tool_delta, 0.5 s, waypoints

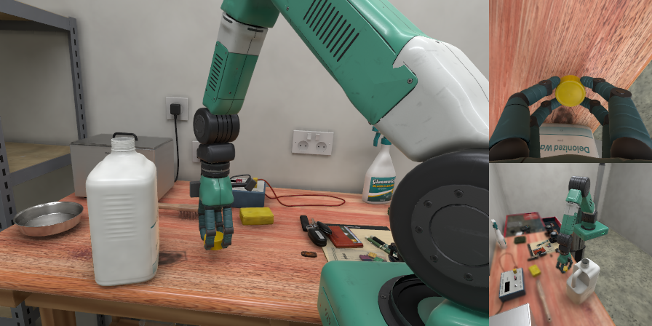R -53 333 587, 0 100 0, 32 0 -95, 29, tips 19 -22 146, 18 23 146, -18 20 146, -18 -21 146. Camera 381, 1 26 97, 100 -4 0

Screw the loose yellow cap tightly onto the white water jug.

R499500371501500491485t499527488i500463481m500466482r500535482
